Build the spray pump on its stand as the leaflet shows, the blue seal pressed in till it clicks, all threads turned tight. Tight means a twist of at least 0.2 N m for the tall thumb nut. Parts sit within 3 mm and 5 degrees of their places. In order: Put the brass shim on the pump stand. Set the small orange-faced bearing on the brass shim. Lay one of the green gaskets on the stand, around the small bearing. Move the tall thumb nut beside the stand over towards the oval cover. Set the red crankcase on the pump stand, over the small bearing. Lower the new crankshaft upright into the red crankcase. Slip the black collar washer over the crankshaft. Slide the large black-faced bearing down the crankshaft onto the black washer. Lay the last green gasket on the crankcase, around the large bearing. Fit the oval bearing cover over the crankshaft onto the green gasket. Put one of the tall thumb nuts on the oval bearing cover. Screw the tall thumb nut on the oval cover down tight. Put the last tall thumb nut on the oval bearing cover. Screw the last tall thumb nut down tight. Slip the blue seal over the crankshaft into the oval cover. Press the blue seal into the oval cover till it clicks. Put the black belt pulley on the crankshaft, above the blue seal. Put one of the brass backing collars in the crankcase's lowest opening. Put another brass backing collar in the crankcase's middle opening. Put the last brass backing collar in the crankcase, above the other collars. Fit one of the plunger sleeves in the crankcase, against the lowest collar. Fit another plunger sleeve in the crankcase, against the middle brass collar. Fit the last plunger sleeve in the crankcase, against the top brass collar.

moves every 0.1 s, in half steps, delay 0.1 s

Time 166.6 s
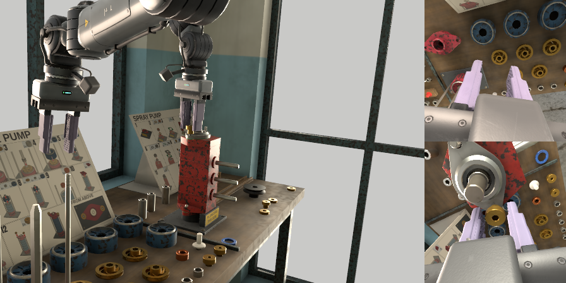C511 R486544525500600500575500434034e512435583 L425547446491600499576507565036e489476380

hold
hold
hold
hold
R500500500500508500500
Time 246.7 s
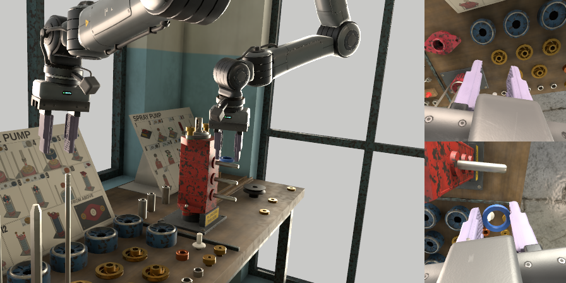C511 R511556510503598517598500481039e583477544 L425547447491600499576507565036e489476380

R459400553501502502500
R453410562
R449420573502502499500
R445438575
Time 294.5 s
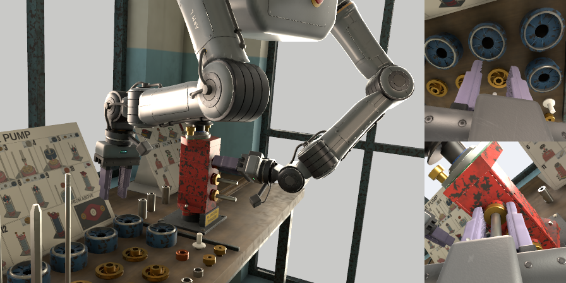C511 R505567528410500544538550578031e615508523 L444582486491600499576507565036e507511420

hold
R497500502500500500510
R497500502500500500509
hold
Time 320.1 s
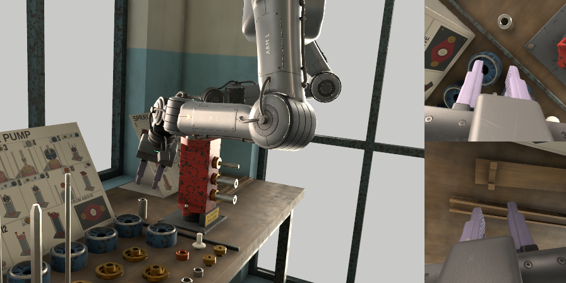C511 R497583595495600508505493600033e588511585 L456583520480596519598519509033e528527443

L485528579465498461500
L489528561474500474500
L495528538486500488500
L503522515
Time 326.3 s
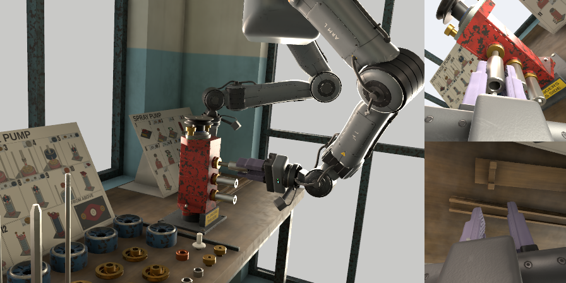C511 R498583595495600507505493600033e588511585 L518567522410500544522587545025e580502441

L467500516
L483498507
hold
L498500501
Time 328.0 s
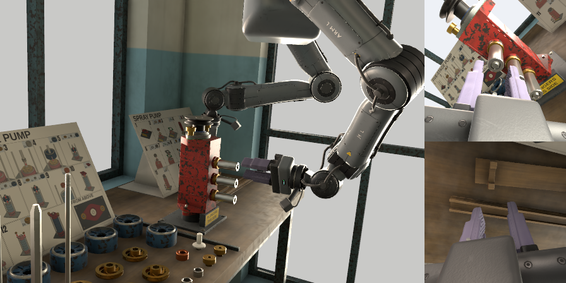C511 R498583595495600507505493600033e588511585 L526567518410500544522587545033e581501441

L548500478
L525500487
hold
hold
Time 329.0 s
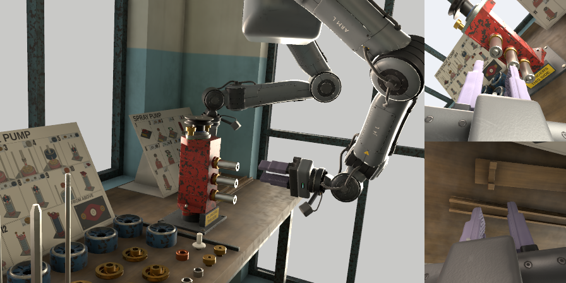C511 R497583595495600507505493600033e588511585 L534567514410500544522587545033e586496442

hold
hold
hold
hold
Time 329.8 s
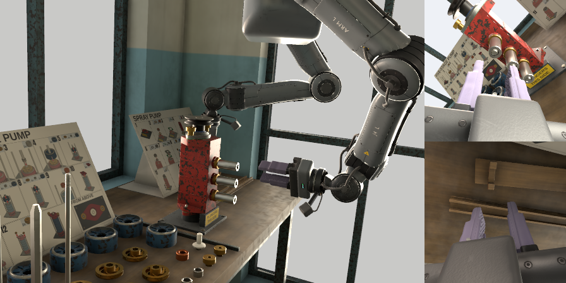C511 R498583595495600507505493600033e588511585 L534567514410500544522587545033e586496442

done
